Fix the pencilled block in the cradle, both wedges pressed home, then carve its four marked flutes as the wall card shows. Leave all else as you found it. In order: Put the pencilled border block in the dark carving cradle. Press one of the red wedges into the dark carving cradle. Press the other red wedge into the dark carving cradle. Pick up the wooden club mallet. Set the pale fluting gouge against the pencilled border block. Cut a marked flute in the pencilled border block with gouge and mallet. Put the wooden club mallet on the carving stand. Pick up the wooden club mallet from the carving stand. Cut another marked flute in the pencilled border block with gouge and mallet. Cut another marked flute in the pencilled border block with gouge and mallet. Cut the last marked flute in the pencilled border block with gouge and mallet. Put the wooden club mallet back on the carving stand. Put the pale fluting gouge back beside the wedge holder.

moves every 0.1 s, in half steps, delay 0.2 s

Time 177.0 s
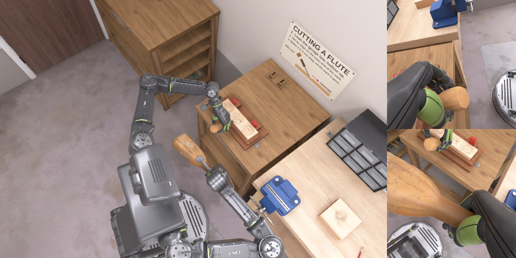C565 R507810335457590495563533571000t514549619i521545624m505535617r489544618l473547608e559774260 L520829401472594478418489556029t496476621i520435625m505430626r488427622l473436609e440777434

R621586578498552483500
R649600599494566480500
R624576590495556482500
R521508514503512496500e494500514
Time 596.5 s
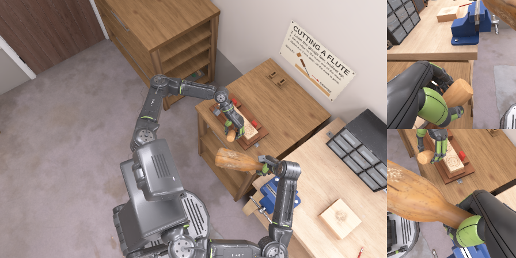C565 R562804338462589474521536591000t514545620i521549624m504544621r488546618l473555608e561774256 L539828392484591462410502543032t516477624i521429625m504431625r488436622l473434609e451782436

R528526553503514494500
R558560607502528483500 L498498496
R559576632502538478500 L499500498
R538558604504534482500
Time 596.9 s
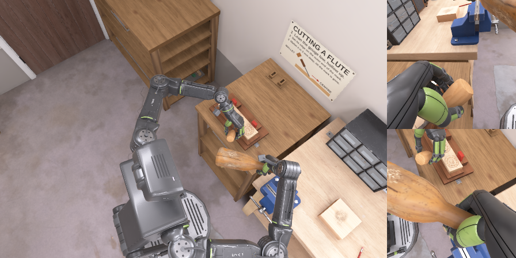C565 R565806342463590476526534590000t514545620i521549624m504544621r488546618l473555608e561774259 L539828392484591463410502543032t516477624i521429625m504431625r488436622l473434609e451782436

R488478474503492505500e505492479
R450400352501454527500t509533480l501499500 Le503494501
R456406355502458524500t509532481i496467477
R477454433503480514500
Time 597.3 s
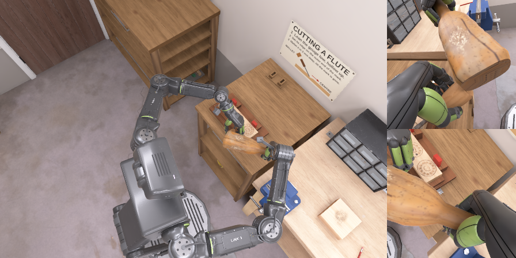C565 R571816358468592479538533586000t514546620i521547624m503544621r488546618l473556608e560775272 L539829393484591462410502543032t514477624i521430625m504431625r488435622l473434609e451782436

R494488489
L500502509498498501500
hold
hold
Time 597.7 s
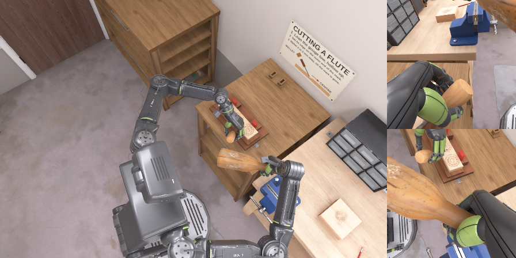C565 R566804338464589473518536592000t514546620i521548624m504544621r488546618l473555608e561773259 L539828391484591463410502543032t515477624i521430625m504431625r488435622l473434609e451781436

hold
hold
L497496495
L497496495
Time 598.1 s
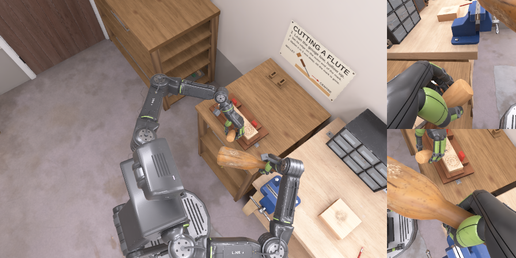C565 R566804339464589472518536591000t514546620i521548624m504544621r488546618l473555608e561772259 L539828392484591462410502543032t515477624i521430625m504431625r488435622l473434609e451781436

hold
hold
hold
L497492499
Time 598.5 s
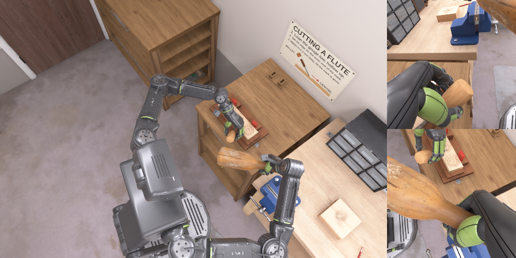C565 R566804339464589472518536591000t514546620i521548624m504544621r488546618l473555608e561772259 L538828391484591462410502543032t515477624i521430625m504431625r488435622l473434609e451781436

L496490500
L496494500
L497502499
hold
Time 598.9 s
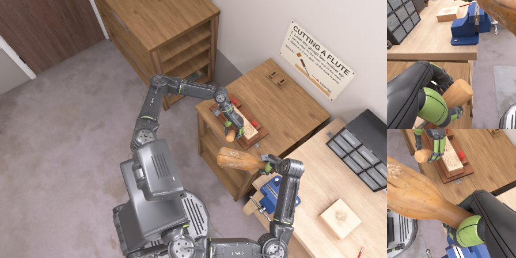C565 R566804339464589472518536591000t514546620i521548624m504544621r488546618l473555608e561772259 L538827392484591462410502543032t515477624i521430625m504431625r488435622l473434609e451781436

hold
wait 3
L498498501
hold
hold
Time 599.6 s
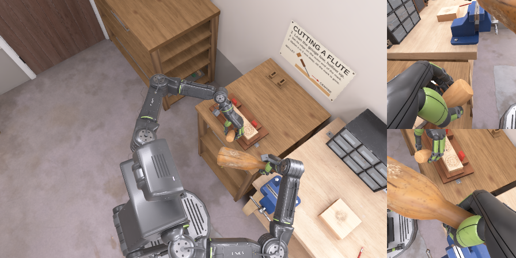C565 R566804339464589472518536591000t514546620i521548624m504544621r488546618l473555608e561772259 L538828392484591462410502543032t515477624i521430625m504431625r488435622l473434609e451781436

hold
hold
L497498495
hold
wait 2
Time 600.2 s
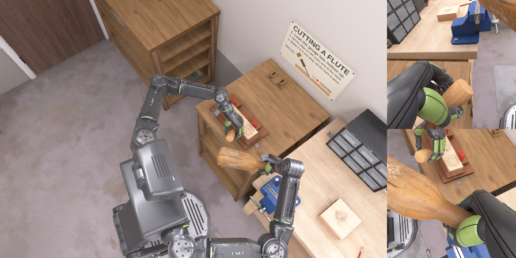C565 R566804339464589472518536591000t514546620i521548624m504544621r488546618l473555608e561772259 L538828392484591462410502543032t515477624i521430625m504431625r488435622l473434609e451781436

R514530543504518491500
R529566591506538481500 L498498496t503463486i500521494r500505498
R538580618506548477500
R532558597507538483500i496466476
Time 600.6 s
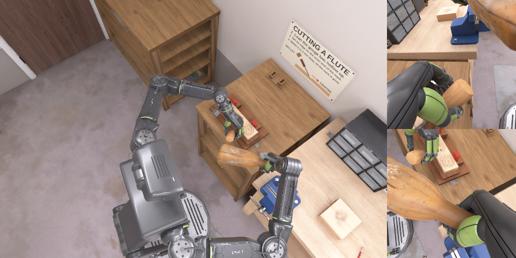C565 R568809345466591476528534590000t514546620i521548624m504544621r488546618l473554608e561773260 L538828392484591462410502543032t515477624i521430625m504431625r488435622l473434609e451781436

R488478473504492507500t510533481 L497496495
R445404352501452527500t510533480i496469477l500499500
R454410355501456522500t510533480i496468477m502494497
R475456429502478512500 Lr500504499
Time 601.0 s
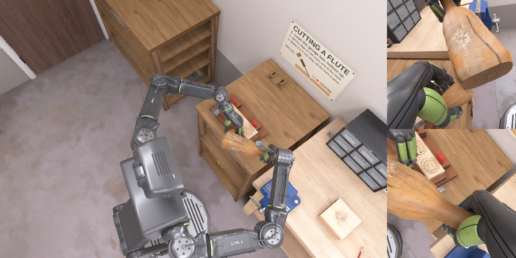C565 R570814352468592479536532587000t514546620i521547624m503544621r488546618l473555608e560776269 L538829393484591462410502543032t513477624i521430625m504431625r487435621l473434609e450781436

R494488489
hold
hold
R496494497
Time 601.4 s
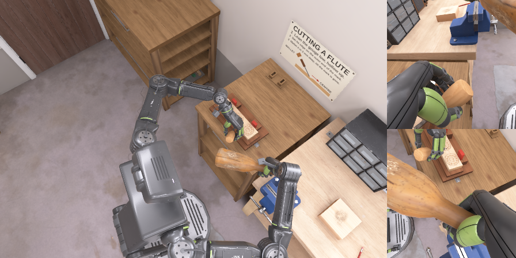C565 R565805337466590474520534592000t514546620i521547624m503544621r488546618l473554608e561774256 L538828391484591462410502543032t514477624i522430625m504431625r487435621l473434609e451781436

R496492493503500505500
hold
hold
hold
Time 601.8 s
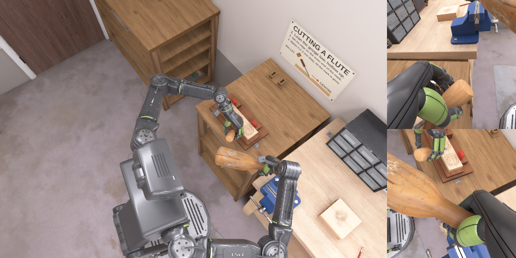C565 R565805338466590473520535592000t514546620i521547624m503544621r488546618l473554608e561774257 L538828392484591462410502543032t514477624i522430625m504431625r487435621l473434609e451781436

hold
L499498498
R498496501 L499498498t506463486r501505499
R497496504
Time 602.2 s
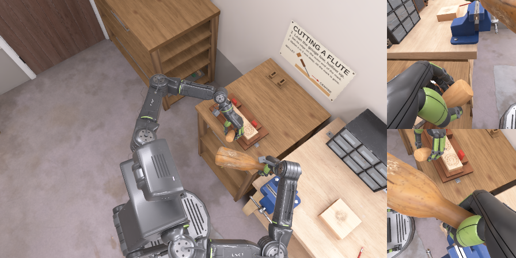C565 R565806338466590473520535592000t514546620i521547624m503544621r488546618l473554608e561774257 L538828392484591462410502543032t514477624i522430625m504431625r487435621l473434609e451781436

Re501492506
hold
hold
hold
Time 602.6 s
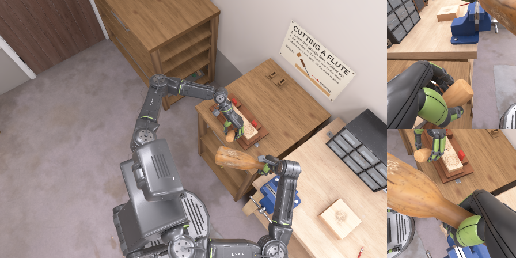C565 R565806339466590473520535592000t514546620i521547624m503544621r488546618l473554608e561774257 L538828392484591462410502543032t515478624i522430625m504431625r487436622l473434609e451781436

L496490500497502499500
L493484504494506501500
L494484506494506501500
L495488503494506501500
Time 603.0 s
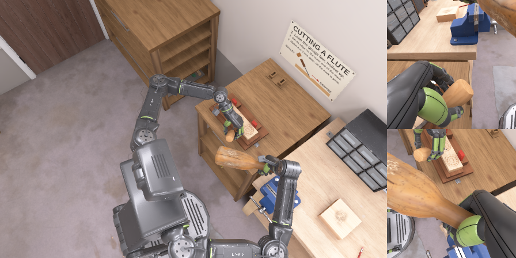C565 R565806339466590473520535592000t514546620i521547624m503544621r488546618l473554608e561773257 L538828393484591461410503544032t515478624i522430625m504431625r487436622l473434609e450781436

L496496500
L496504497
L498504496
hold
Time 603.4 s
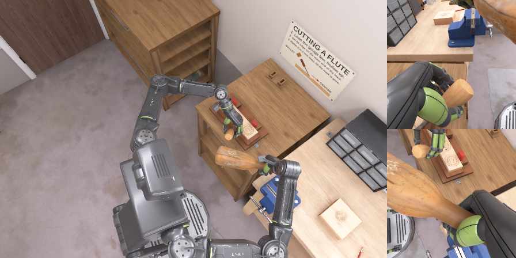C565 R565806339466590473520535592000t514546620i521547624m503544621r488546618l473554608e561773257 L537826393481589458412503547032t515478624i522430625m504431625r487436622l473434609e451781436

hold
Lt503462485
hold
hold
L498496496
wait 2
R509518543499524494500
R521542589494546485500 L498498496
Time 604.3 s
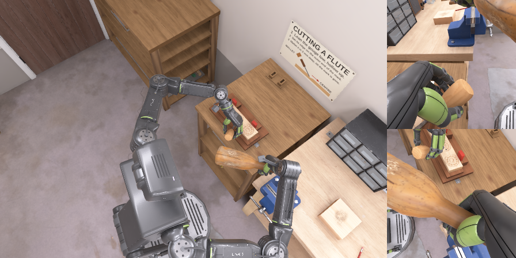C565 R565806339466590473520535592000t514546620i521547624m503544621r488546618l473554608e561773257 L537827393481589458412503547032t515477624i522429625m504431625r487436622l473434609e451782436

R531560613496552480500t511533480 L498500496
R532552594502538483500
R487478475504492507500
R442402359502454529500t511534479l501499500
